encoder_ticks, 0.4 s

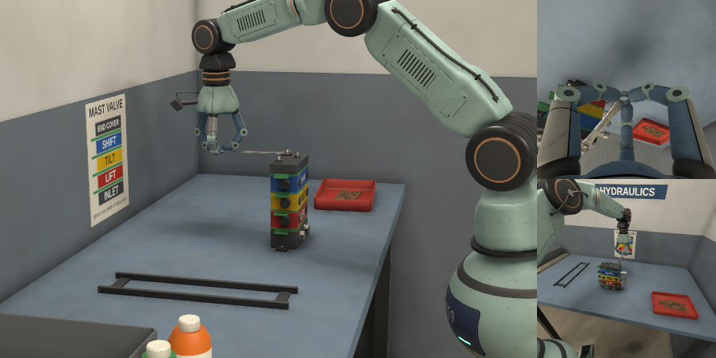R joints 44 35 64 5 73 64, 426 -421 174, -3 -4 -100, -33 -94 4, 14, tips 0 -18 132, 12 4 132, -12 7 131. Torso joints 199. Base. Camera 605 1311 505, -16 -96 -22, -99 16 0
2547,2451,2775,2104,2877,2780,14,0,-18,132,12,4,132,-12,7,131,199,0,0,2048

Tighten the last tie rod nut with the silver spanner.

2556,2450,2778,2107,2871,2792,1,0,-2,119,4,-1,126,-3,-8,120,199,0,0,2048
